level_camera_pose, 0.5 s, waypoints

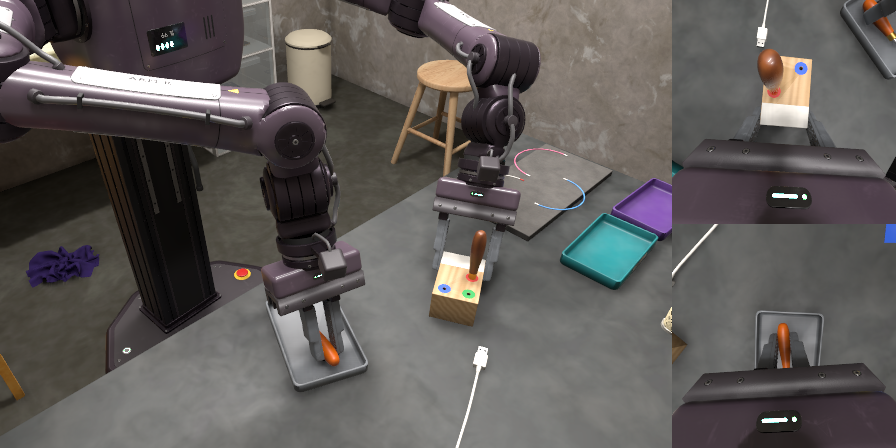R -13 530 435, 15 94 -30, -89 0 -46, 16. L 180 519 568, -16 87 -47, -95 -1 32, 60. Camera 551, 0 61 79, 100 0 0
R497632359515594470411500454016 L545630392484587453405499532060

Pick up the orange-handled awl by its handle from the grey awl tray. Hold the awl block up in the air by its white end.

R496630358515594470411500454000 L545628392484587453405499532050
